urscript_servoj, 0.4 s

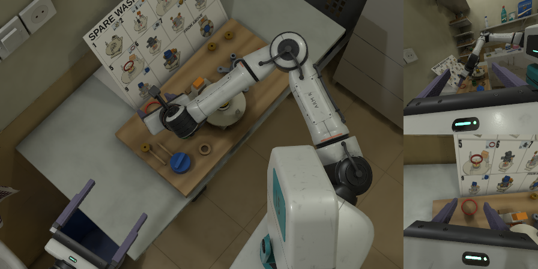R joints 108 33 -117 105 -120 73 101, 590 -198 83, 59 -22 -78, -35 -94 0, 80. L joints 39 38 -5 109 -60 76 -42, 432 108 329, 7 -100 -7, -99 -6 -9, 128. Torso joints 342. Camera 90 216 1493, 22 -28 -93, -81 -58 -2
servoj([1.8895, 0.5760, -2.0390, 1.8392, -2.0883, 1.2743, 1.7549]) # right
rq_move(95) # right
servoj([0.6789, 0.6653, -0.0790, 1.9038, -1.0490, 1.3206, -0.7387]) # left
rq_move(0) # left
set_torso([0.342])

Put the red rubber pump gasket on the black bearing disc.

servoj([1.8621, 0.5696, -2.0462, 1.8199, -2.1115, 1.2598, 1.7609]) # right
